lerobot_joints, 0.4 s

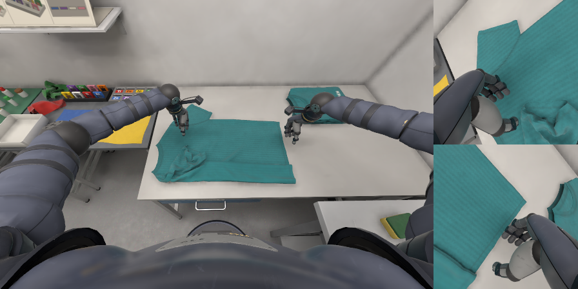R joints 74 55 -100 84 76 -56 30, 525 -340 935, -42 -3 -91, 91 7 -42, 46, tips 15 16 125, 21 77 125, 4 77 125, -13 78 122, -28 80 109. L joints 63 30 -79 76 59 -73 48, 571 151 935, -42 0 -91, -91 -1 42, 43, tips 15 -18 125, 21 -76 126, 4 -76 126, -13 -77 122, -27 -78 110. Torso joints 836. Base. Head 0 58. Camera 112 0 1533, 53 0 -85, 0 -100 0
{"right_j1.pos": 74.5, "right_j2.pos": 55.5, "right_j3.pos": -99.9, "right_j4.pos": 84.4, "right_j5.pos": 76.3, "right_j6.pos": -56.1, "right_j7.pos": 30.0, "right_grip.pos": 48, "right_thumb_x.pos": 14.9, "right_thumb_y.pos": 16.5, "right_thumb_z.pos": 124.7, "right_index_x.pos": 21.0, "right_index_y.pos": 77.5, "right_index_z.pos": 125.5, "right_middle_x.pos": 3.6, "right_middle_y.pos": 77.2, "right_middle_z.pos": 125.5, "right_ring_x.pos": -12.5, "right_ring_y.pos": 78.1, "right_ring_z.pos": 121.8, "right_little_x.pos": -27.8, "right_little_y.pos": 79.9, "right_little_z.pos": 109.3, "left_j1.pos": 63.2, "left_j2.pos": 29.7, "left_j3.pos": -79.3, "left_j4.pos": 76.1, "left_j5.pos": 59.2, "left_j6.pos": -73.5, "left_j7.pos": 48.0, "left_grip.pos": 45, "left_thumb_x.pos": 14.7, "left_thumb_y.pos": -17.9, "left_thumb_z.pos": 124.6, "left_index_x.pos": 20.9, "left_index_y.pos": -75.9, "left_index_z.pos": 125.7, "left_middle_x.pos": 3.8, "left_middle_y.pos": -76.3, "left_middle_z.pos": 125.7, "left_ring_x.pos": -12.6, "left_ring_y.pos": -76.6, "left_ring_z.pos": 121.5, "left_little_x.pos": -27.1, "left_little_y.pos": -77.8, "left_little_z.pos": 109.6, "t1.pos": 835.8, "forward.pos": 0.0, "left.pos": 0.0, "turn_left.pos": 0.0, "pan.pos": -0.1, "tilt.pos": 58.0}

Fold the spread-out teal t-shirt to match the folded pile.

{"right_j1.pos": 74.5, "right_j2.pos": 55.6, "right_j3.pos": -99.9, "right_j4.pos": 84.5, "right_j5.pos": 76.3, "right_j6.pos": -56.2, "right_j7.pos": 30.1, "right_grip.pos": 48, "right_thumb_x.pos": 15.0, "right_thumb_y.pos": 16.3, "right_thumb_z.pos": 124.7, "right_index_x.pos": 21.0, "right_index_y.pos": 77.2, "right_index_z.pos": 125.5, "right_middle_x.pos": 3.6, "right_middle_y.pos": 77.3, "right_middle_z.pos": 125.5, "right_ring_x.pos": -12.5, "right_ring_y.pos": 77.6, "right_ring_z.pos": 121.8, "right_little_x.pos": -27.7, "right_little_y.pos": 79.7, "right_little_z.pos": 109.3, "left_j1.pos": 63.2, "left_j2.pos": 29.8, "left_j3.pos": -79.3, "left_j4.pos": 76.2, "left_j5.pos": 59.3, "left_j6.pos": -73.6, "left_j7.pos": 48.1, "left_grip.pos": 45, "left_thumb_x.pos": 14.9, "left_thumb_y.pos": -18.3, "left_thumb_z.pos": 124.6, "left_index_x.pos": 20.9, "left_index_y.pos": -76.0, "left_index_z.pos": 125.7, "left_middle_x.pos": 3.8, "left_middle_y.pos": -75.4, "left_middle_z.pos": 125.6, "left_ring_x.pos": -12.6, "left_ring_y.pos": -76.8, "left_ring_z.pos": 121.5, "left_little_x.pos": -27.1, "left_little_y.pos": -78.0, "left_little_z.pos": 109.6, "t1.pos": 835.8, "forward.pos": 98.0, "left.pos": -0.1, "turn_left.pos": -0.1, "pan.pos": -0.1, "tilt.pos": 57.9}
